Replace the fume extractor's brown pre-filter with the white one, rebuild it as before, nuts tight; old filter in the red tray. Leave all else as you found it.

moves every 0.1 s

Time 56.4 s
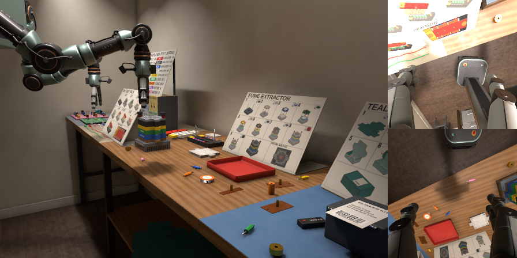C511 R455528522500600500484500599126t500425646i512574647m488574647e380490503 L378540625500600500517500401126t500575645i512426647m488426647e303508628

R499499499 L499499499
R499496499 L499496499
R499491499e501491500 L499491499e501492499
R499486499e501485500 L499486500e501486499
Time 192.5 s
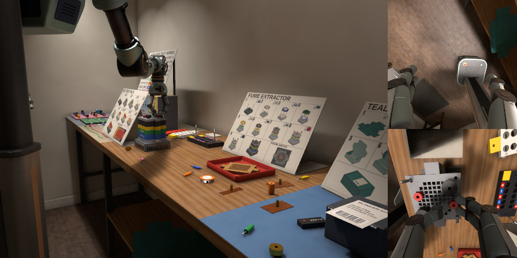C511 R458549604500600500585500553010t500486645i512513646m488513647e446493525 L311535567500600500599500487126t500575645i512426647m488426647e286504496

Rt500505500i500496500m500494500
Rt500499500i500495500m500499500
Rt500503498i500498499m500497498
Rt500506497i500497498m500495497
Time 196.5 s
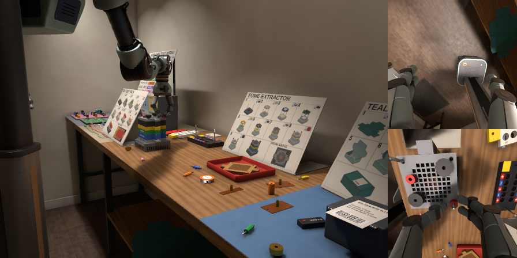C511 R464548598500600500585500553020t500481646i512518647m488518647e450496519 L311535567500600500599500487126t500575645i512426647m488426647e286504496

R499477499t500501500i500499500m500499500
R491477500
R481485500
R468493502
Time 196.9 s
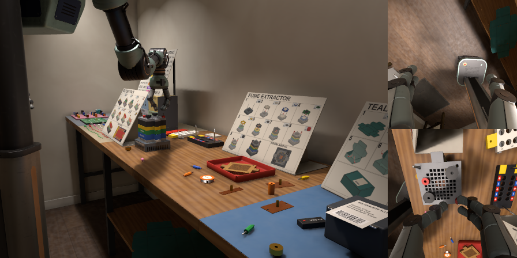C511 R459540599500600501585499553018t500482646i512517647m488518647e448496520 L311535567500600500599500487126t500575645i512426647m488426647e286504496

R459497503
R458499503
R464499502
R478499501
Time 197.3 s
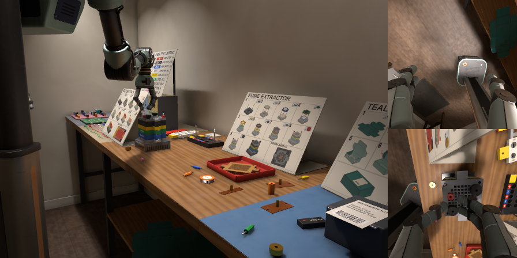C511 R442540600500600501585500553018t500482646i512517647m488517647e436496522 L310535567500600500599500487126t500575645i512426647m488426647e286504496

hold
hold
hold
hold
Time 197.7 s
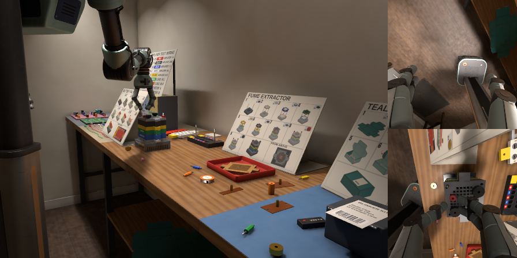C511 R442540600500600500585500553018t500482646i512517647m488517647e434496522 L311535567500600500599500487126t500575645i512426647m488426647e286504496

R500507499
R500515499
R500517498
R501514498
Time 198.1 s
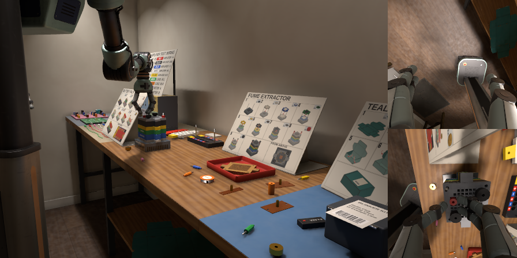C511 R442546600500600500585500553018t500482646i512517647m488517647e435497521 L311535567500600500599500487126t500575645i512426647m488426647e286504496

R501510499
R501506499
R500502499
hold
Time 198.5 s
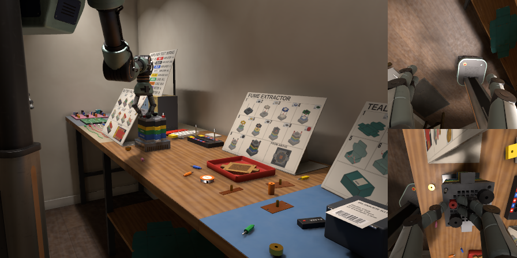C511 R442549600500600500585500553018t500482646i512517647m488517647e435497520 L311535567500600500599500487126t500575645i512426647m488426647e286504496

R500499499
Rt500506500i500495500m500494500
hold
Rt500506500i500495500m500494500
Rt500506500i500494500m500494500
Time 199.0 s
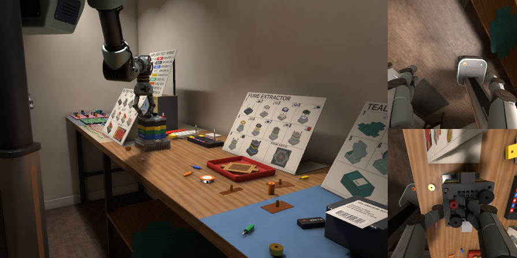C511 R442549600500600500585500553008t500487646i512513647m488513647e435497520 L311535567500600500599500487126t500575645i512426647m488426647e286504496

Rt500501500i500494500m500494500
Rt500503499i500498499m500497499
Rt500506497i500497498m500496498
Rt500508496m500496497
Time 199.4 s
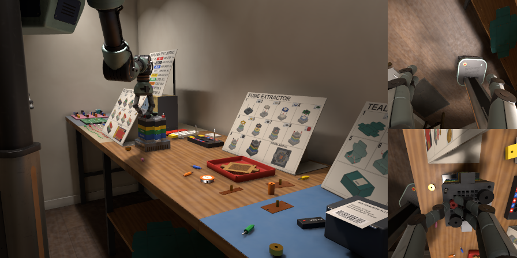C511 R442549600500600500585500553006t500488646i512511647m488511647e435497521 L311535567500600500599500487126t500575645i512426647m488426647e286504496

R500494499t500508497i500495498m500495498
R500484499
R496479502i500494498m500494498
R489481508
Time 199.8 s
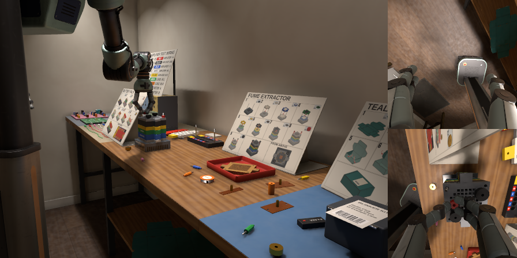C511 R441544600500600501585500553005t500489646i512511647m488511647e434496521 L311535567500600500599500487126t500575645i512426647m488426647e286504496

R485489511
R486498511499500500500
R490503506
R496502502
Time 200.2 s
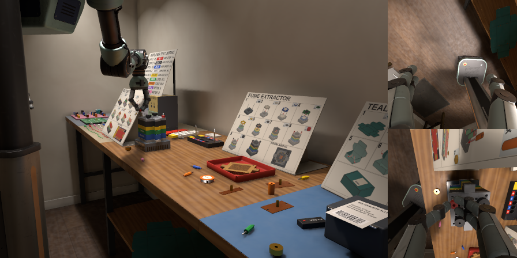C511 R436542605500600500585500553005t500489646i512511647m488511647e431493526 L310535567500600500599500487126t500575645i512426647m488426647e286504496

hold
hold
hold
R500500499
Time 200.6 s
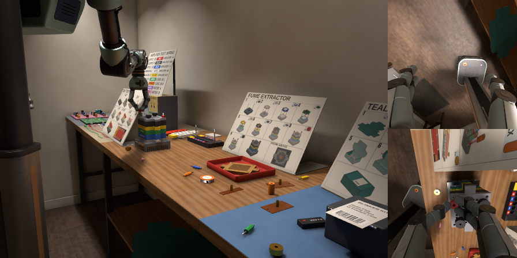C511 R436542605500600500585500553005t500489646i512511647m488511647e431493526 L311535567500600500599500487126t500575645i512426647m488426647e286504496

R500501499
R500501498
R501502498
R501502498
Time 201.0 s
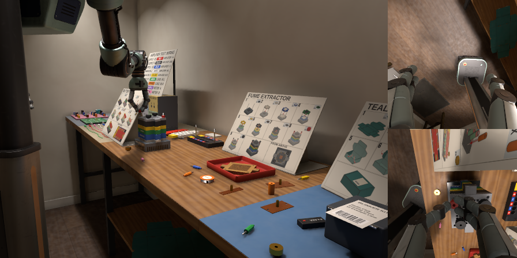C511 R435543605500600500585500553005t500489646i512511647m488511647e431493526 L311535567500600500599500487126t500575645i512426647m488426647e286504496

R501502499
R500501499
hold
hold
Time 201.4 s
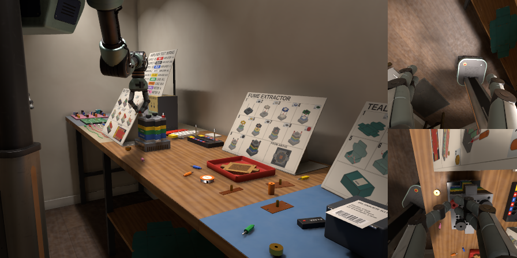C511 R435544605500600500585500553005t500489646i512511647m488511647e431493526 L311535567500600500599500487126t500575645i512426647m488426647e286504496

R500503499
R500508499
R501511498
R501510498t500505498i500496498m500495498
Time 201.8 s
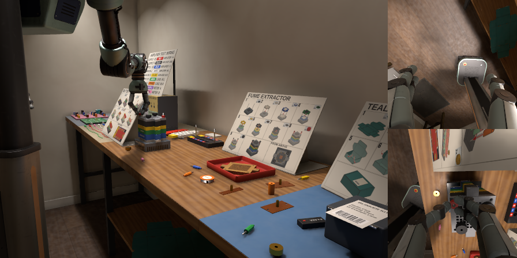C511 R435547605500600500585500553005t500489646i512511647m488511647e431493525 L311535567500600500599500487126t500575645i512426647m488426647e286504496

R501506499t500502499i500499499m500498499
Rt500499500i500501500m500501500
Rt500498500i500502500m500502500
Rt500497500i500503500m500504500
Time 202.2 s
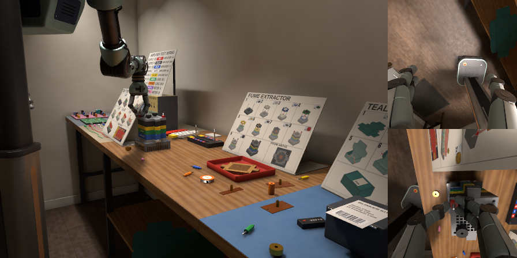C511 R435549605500600500585500553008t500487646i512512647m488512647e431493525 L311535567500600500599500487126t500575645i512426647m488426647e286504496

Rt500496500i500505500m500505500
Rt500494500i500506500m500506500
Ri500504500
hold
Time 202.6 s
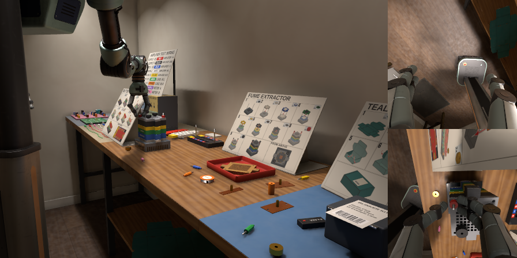C511 R436549605500600500585500553018t500482646i512518647m488517647e431493525 L311535567500600500599500487126t500575645i512426647m488426647e286504496

Rm500501500
R500497499
R500487499
R501477499501498500500t500497500i500503500m500503500
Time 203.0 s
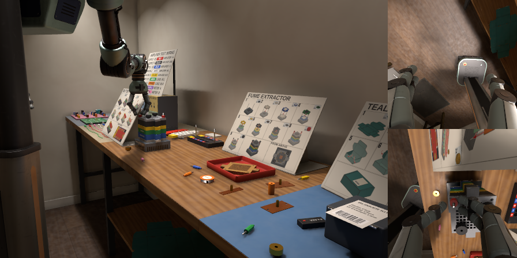C511 R435545605500600500585500553020t500481646i512518647m488518647e431493525 L311535567500600500599500487126t500575645i512426647m488426647e286504496

R503478500501483500500t500496500i500504500m500504500
R506486500500465500500i500504500
R509492502499451500500
R511497503500444500500
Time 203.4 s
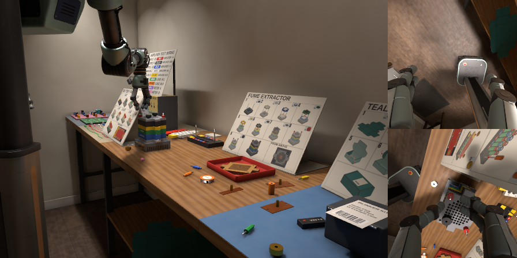C511 R438540606500600500547500588028t500477646i512522647m488522647e432492527 L311535567500600500599500487126t500575645i512426647m488426647e286504496

R511499502500442500500
R510499502500440500500
R509499502500441500500
R510500502500442500500
